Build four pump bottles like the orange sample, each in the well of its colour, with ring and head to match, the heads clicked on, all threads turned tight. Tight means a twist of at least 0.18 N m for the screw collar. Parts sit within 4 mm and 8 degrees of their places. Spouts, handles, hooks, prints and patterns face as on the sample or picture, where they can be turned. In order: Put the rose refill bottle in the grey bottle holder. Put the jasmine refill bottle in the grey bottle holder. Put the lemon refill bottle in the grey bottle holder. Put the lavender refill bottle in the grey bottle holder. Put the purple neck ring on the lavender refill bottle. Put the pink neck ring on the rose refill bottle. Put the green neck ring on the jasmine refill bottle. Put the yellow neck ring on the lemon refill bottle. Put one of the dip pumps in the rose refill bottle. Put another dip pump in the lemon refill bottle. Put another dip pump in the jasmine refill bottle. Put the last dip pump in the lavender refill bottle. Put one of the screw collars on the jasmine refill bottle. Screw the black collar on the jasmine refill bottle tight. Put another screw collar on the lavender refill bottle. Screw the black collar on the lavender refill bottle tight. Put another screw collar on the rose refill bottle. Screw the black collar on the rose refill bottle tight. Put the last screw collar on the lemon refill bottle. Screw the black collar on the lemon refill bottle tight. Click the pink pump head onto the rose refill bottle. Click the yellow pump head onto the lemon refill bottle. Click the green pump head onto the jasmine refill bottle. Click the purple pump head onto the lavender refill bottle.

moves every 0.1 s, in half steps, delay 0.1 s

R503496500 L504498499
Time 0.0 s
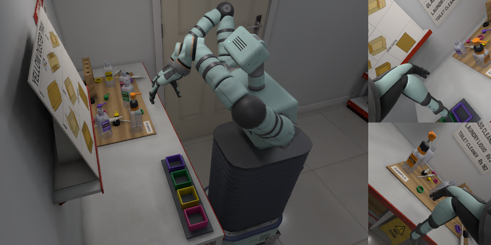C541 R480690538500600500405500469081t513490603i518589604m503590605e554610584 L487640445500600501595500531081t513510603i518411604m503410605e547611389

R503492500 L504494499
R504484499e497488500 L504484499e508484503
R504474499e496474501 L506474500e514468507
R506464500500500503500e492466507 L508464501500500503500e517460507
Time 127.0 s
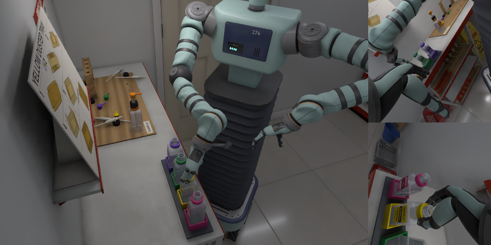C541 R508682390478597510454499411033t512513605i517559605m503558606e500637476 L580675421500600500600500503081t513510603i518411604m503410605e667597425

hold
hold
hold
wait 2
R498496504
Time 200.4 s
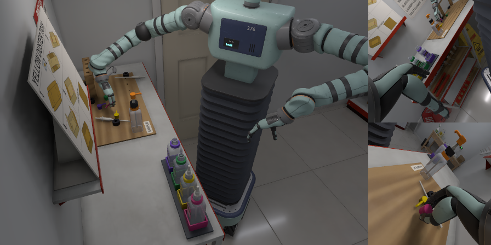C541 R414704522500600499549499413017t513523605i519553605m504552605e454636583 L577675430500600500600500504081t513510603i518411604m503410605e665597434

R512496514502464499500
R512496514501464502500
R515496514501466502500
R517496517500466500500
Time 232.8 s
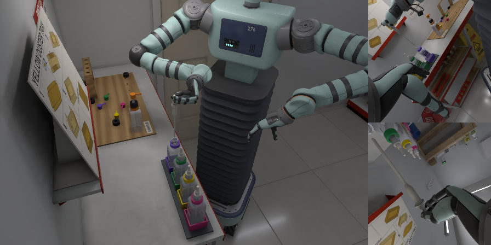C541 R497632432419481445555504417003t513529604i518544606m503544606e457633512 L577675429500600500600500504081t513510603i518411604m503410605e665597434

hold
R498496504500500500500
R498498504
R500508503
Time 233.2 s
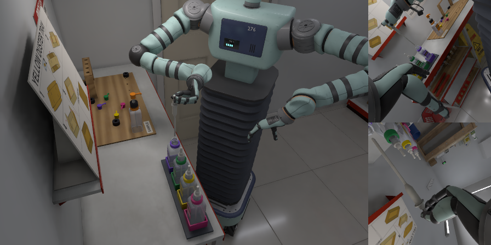C541 R497632432419482445555504417003t513529604i518544606m503544606e457633512 L577675429500600500600500504081t513510603i518411604m503410605e665597434

R501520504t502512496i499491496
R501532504497500500500
R500542503e507514505
R500554503e508516503
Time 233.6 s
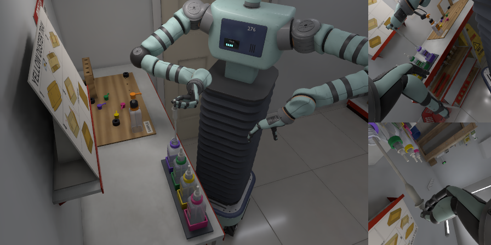C541 R497638432418481445555503417003t513529604i518544605m503544605e458635513 L577675429500600500600500504081t513510603i518411604m503410605e665597434

R500564503
R500568503
R500566503
R498566504e514522504
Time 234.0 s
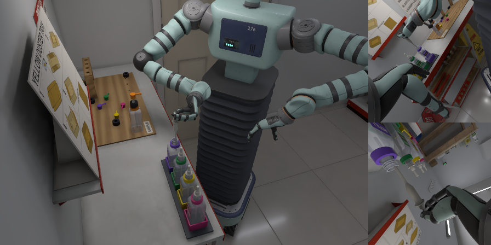C541 R497653432418481445555503417003t513529604i518544605m503544605e460641514 L577675429500600500600500504081t513510603i518411604m503410605e665597434

R500566503
R500562503
R500554503
R500540503
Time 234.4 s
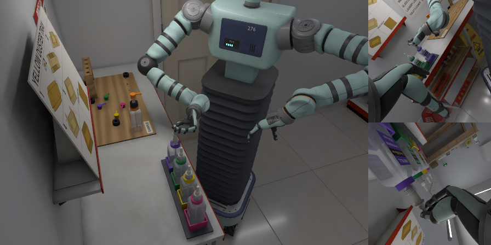C541 R497668432418481445555503417003t513529604i518544605m503544605e464646515 L577675429500600500600500504081t513510603i518411604m503410605e665596434

R500524503
R500510503
hold
hold
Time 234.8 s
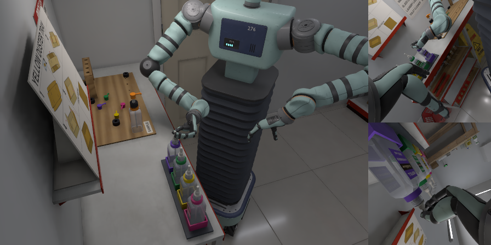C541 R497673432418481445555503417003t513528604i518544605m503544605e466649516 L577675429500600500600500504081t513510603i518411604m503410605e665596434

hold
hold
R498496504
hold
hold
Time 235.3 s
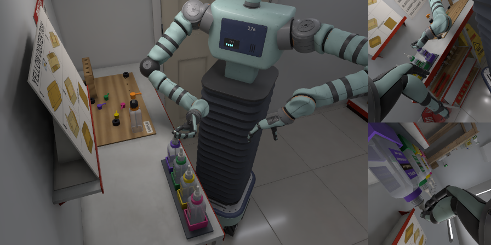C541 R497672432418481445555503417003t513529604i518544605m503544605e466649516 L577675429500600500600500504081t513510603i518411604m503410605e665596434

hold
Rt500506499i500496499m500498499
Rt499500500i500499500m500499500
Rt500499500i500501500m500501500
Rt500499500i500502500m500502500
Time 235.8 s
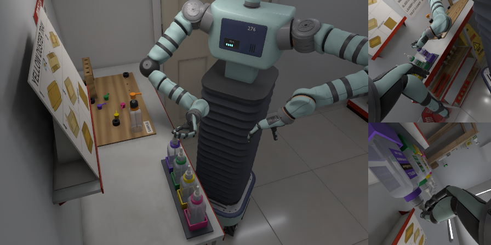C541 R497672432418481445555503417004t513527605i518544606m503544606e466649516 L577675429500600500600500504081t513510603i518411604m503410605e665596434

Rt500499500m500503500
Rt500498500i500503500m500503500
Rt500495500i500508500m500509500
Rt500496500m500507500
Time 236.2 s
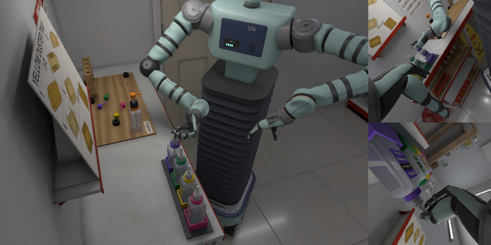C541 R497672432418481445555503417008t513526605i518546606m503547606e466649516 L577675429500600500600500504081t513510603i518411604m503410605e665596434

Rt500499500
Rt500502500
hold
hold
hold
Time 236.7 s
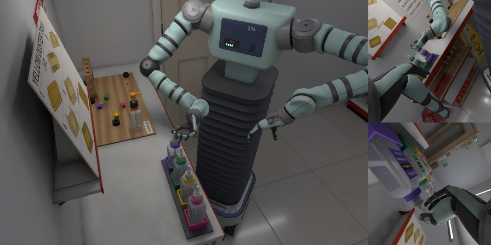C541 R497672432418481445555503417017t513524605i518554606m503554606e466649516 L577675429500600500600500504081t513510603i518411604m503410605e665596434

hold
R498478504503504497500t500496500i500504500m500504500
R497460505505508493500t500490500i500510500m500510500e495492497
R494458508506516489500t500485500i500515500m500515500e500500497
R488462513508524485500t500482500i500518500m500518500e510512505
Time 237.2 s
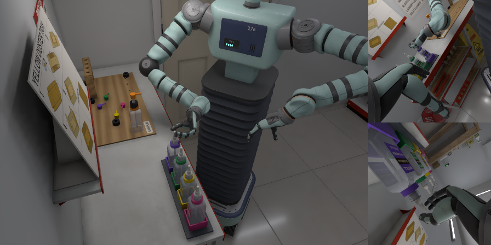C541 R496668432416484447553504415023t513522605i518557606m503557606e465648516 L577675429500600500600500504081t513510603i518411604m503410605e665596434

R479464521507526481500t500481499i500518499m500518499
R470464529506528479500
R459470538506530479500
R450474546506530479500t500497500
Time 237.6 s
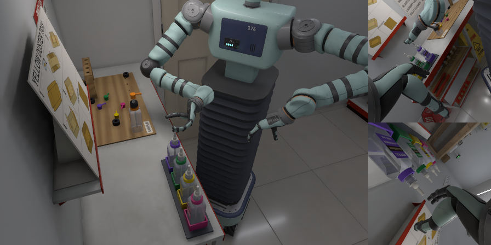C541 R491661437407500464536503407064t513502605i518578605m503578605e467652519 L578675429500600500600500504081t513510603i518411604m503410605e665596434

R444478554506530479500e500524540
R438482560503530479500e497520545
R429486565500530479500e495520555
R425488569500530479500e495516561
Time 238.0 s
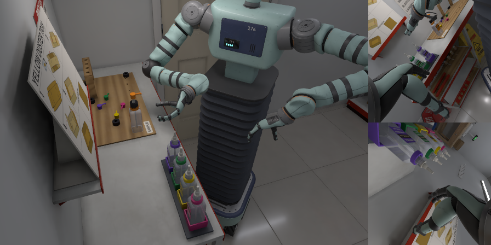C541 R479657449403517486515502401069t513498604i518580605m503580605e467657528 L577675429500600500600500504081t513510603i518411604m503410605e665597434

R423494573500528479500e493514562
R421498574499528480500e491508566
R420500573497528481500e493504568
R420502573497528481500e491496569
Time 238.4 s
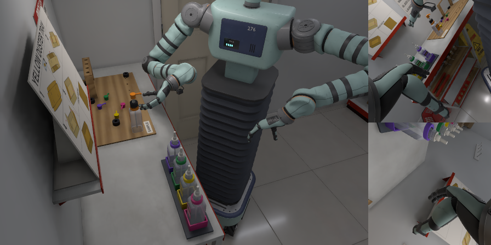C541 R462657465406534507494502400069t513499605i518580605m503580605e465660543 L577675430500600500600500504081t513510603i518411604m503410605e665597434

R420506573495526483500e490492570
R420508573495526483500e490488570
R421510574495526483500e490484570
R421512574494524484500e491478572
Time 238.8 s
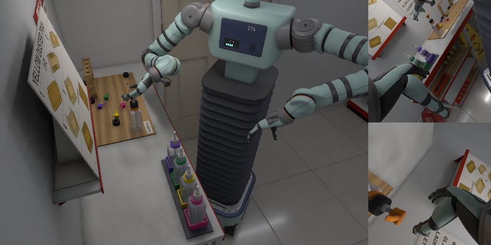C541 R445659482415547523474502403069t513499605i518580605m503580605e462658559 L577675430500600500600500504081t513510603i518411604m503410605e665597434

R420514573492524485500e492474570
R422516571491526484500e494470563
R423518573491526484500
R423520573491524484500
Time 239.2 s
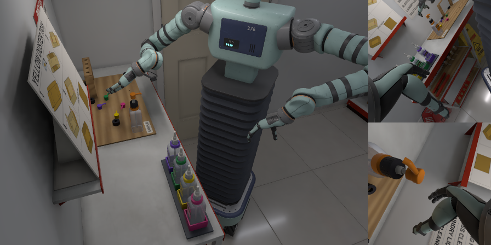C541 R427663498427559535457501410069t513499605i518580605m503580605e461652575 L577675430500600500600500504081t513510603i518411604m503410605e665597434

R424524571490524485500
R424526571490526485500
R423528570490526485500
R425532569487526485500e504482529
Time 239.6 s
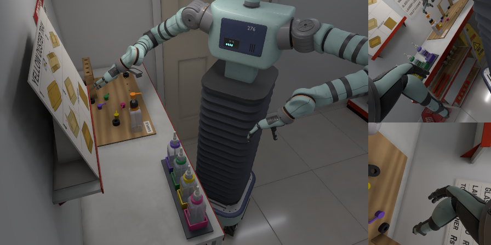C541 R410669515443570543440501420069t513499605i518580605m503580605e462646586 L577675430500600500600500504081t513510603i518411604m503410605e664597434

R429536568484528485500e503486521
R432538565483530486500
R438542560484530488500
R443544553484528488500
